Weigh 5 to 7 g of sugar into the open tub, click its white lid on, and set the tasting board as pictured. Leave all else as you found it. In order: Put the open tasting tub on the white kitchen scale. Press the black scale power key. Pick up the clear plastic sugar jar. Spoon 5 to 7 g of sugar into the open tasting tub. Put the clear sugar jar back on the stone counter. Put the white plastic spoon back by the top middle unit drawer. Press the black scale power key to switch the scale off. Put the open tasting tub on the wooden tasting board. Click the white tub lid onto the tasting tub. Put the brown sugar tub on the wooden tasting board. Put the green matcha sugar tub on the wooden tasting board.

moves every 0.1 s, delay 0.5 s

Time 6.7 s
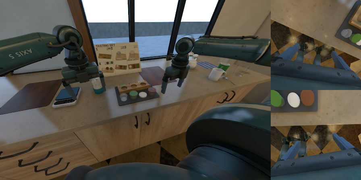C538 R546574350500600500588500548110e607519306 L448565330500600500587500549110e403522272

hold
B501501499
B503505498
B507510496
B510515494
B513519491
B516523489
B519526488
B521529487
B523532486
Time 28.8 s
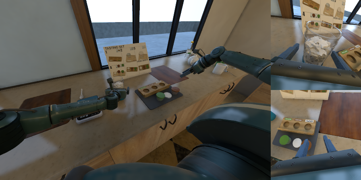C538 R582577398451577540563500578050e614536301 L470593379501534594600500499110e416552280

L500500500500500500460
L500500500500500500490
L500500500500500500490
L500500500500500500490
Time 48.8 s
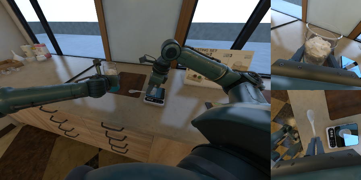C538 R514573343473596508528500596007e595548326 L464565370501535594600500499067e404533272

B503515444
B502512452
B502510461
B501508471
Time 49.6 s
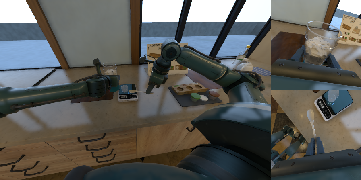C538 R515573343473596508528500596007e596548324 L464565370501535594600500499067e404533273

hold
hold
hold
R486497503499500497500 L499500499500501502500
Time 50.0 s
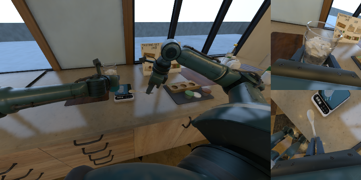C538 R514573343473596508528500596007e597548323 L464565370501535594600500499067e404533274

R471495507498501494500 L499502499500502504500
R463494509498501492500e447501533 L496505499500504506500
R464493509498500492500e451488527 L495506498500506509500
R478494505499500495500e473487514 L495507497499508512500
L494509497499509514500
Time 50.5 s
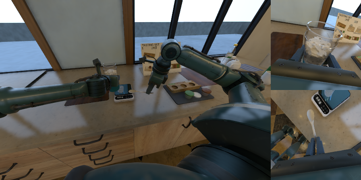C538 R514573343473596508528500596007e597548323 L464565370501535594600500499067e404533274

R501500500 L494510497499509516500
L494512497499509516500
L493510498499509515500
L493510497499509515500
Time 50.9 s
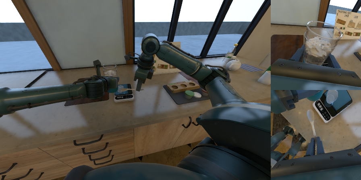C538 R500571346484599504528500596007e576548336 L463567369503535594599509493067e403531273

L494510497499509515500
L494511497499509515500e502489498
L493510498499509515500e503488498
L493510497499509515500e503489499
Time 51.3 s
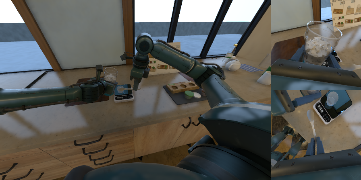C538 R499571347485599504528500596007e574547336 L460573368508538592593531479067e401529272

L493510497499509515500e504489500
L493510497499509515500e505490500
L493511497499509515500e505491500
L493510497500509515500e506491501
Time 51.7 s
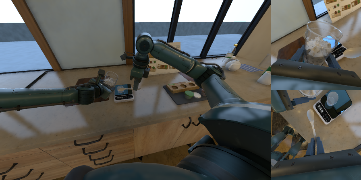C538 R499571347485599504528500596007e574547337 L457578367511542590579551466067e401524271

L494509497500509515500
L494509498499508514500
L495506499499505510500
L497503499500503506500
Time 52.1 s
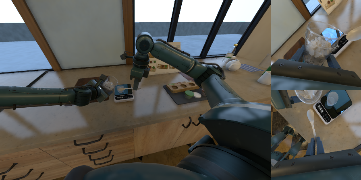C538 R499570347485599504528500596007e574547337 L454583366514547587557568454067e403518270

L499501499
L500500499
hold
hold
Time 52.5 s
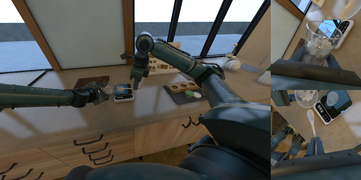C538 R499570347485599504528500596007e574547337 L451587365515551585537577448067e405516271

hold
hold
hold
hold
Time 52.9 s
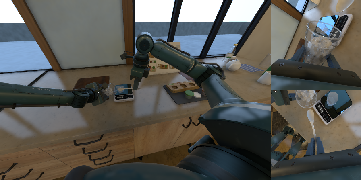C538 R499570347485599504528500596007e574547337 L451589365515552584532578447067e406515271

hold
hold
hold
hold
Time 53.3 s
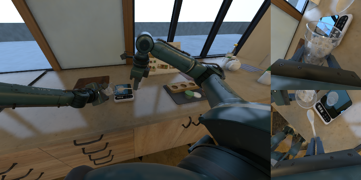C538 R499570347485599504528500596007e574547337 L451589365515552584532578447067e406515271

R495500501500500498500e493495503
R489500503499500496500e485491506
R480501505498500493500e472486510
R474502507498500491500e465482511
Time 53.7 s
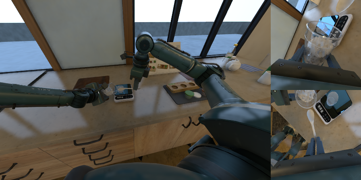C538 R499570347485599504528500596007e574547337 L451589365515551584532578447067e406515271

R474504508499500493500e467482508 Le500499499
R477505506499500495500e476483504
R481508505e482488502
R483508506500500499500e485491502
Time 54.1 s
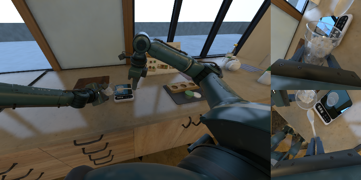C538 R495571348489599503528500596007e567544339 L451589365515551585532578447067e406516271

R484509505e484497502
R483510504e485500501
R483510504500500499500
R484507505
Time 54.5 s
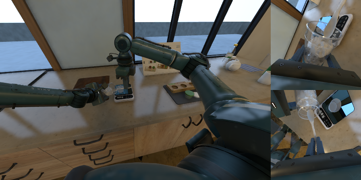C538 R485572351499600500528500596007e555536342 L451588365515551584532578447067e406514271

R486504504500500498500
R489500502500500497500
R495491501499500495500
R500483500498500494500e486485498
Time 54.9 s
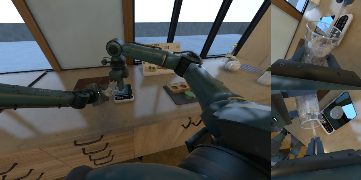C538 R477577353500600500528500596007e548536342 L451589365514552584532578447067e406515271

R503480499498500494500e490479497
R506481498499500495500e494477497
R509485497499500496500e501480497
R512489497e509481497
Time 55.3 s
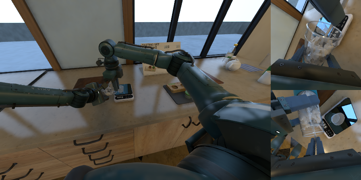C538 R472578355504600499528500596007e540535342 L451588365514552584532578447067e406515271

R514494496500500501500e517486498
R515498495501500504500e523495500
R514503496502500508500e530503501
R512507497503500512500e536507500
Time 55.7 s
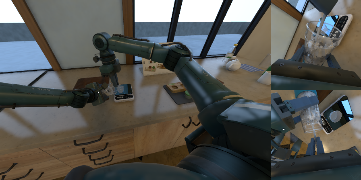C538 R473571355512599496528500596007e538528341 L451589365515551584532578447067e406515271

R510510497504500515500e540510498
R509511497504500516500e540517497
R509512497504499516500e539520495
R508512498505499516500
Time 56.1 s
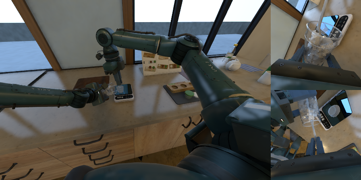C538 R479568353511599497528500596007e545522340 L451589365515551584532578447067e406515271

R507511498505500515500
R506511498504500514500
R504508498502500510500
R503504499501500506500
